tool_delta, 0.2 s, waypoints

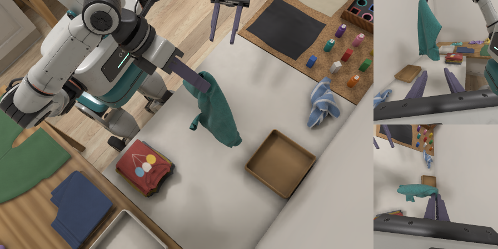R -25 587 311, 60 78 -16, 52 -54 -66, 5. L 35 821 602, -23 34 -91, -97 0 24, 56. Base. Camera 1065, -9 93 35, 100 10 0

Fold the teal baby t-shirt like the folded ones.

R500500500500500500495 B500500500
